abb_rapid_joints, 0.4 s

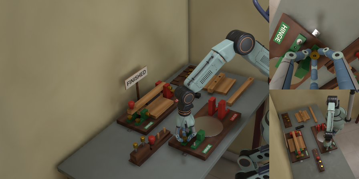R joints -42 31 89 -9 52 55, 388 368 62, 0 1 -100, 99 -14 0, 21, tips 0 -17 146, 17 10 146, -16 10 146. Torso joints 181. Base. Camera 65 1613 1150, 35 -78 -52, -93 -36 -9
MoveAbsJ [-42.2,30.7,88.9,-8.6,52.2,55.2], vmax, fine, tool0;
g_MoveTo 21.4;
Set_thumb [0.0,-17.1,146.5];
Set_index [17.1,9.9,146.3];
Set_middle [-16.4,9.9,146.3];
Set_torso [181.0];
Set_base [0.0,0.0,0.0];

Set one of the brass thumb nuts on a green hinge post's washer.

MoveAbsJ [-42.2,30.8,88.8,-8.6,52.2,55.2], vmax, fine, tool0;
g_MoveTo 44.3;
Set_thumb [0.0,-32.9,146.8];
Set_index [29.0,16.8,146.7];
Set_middle [-29.1,16.7,146.6];
Set_base [-0.2,0.0,0.0];
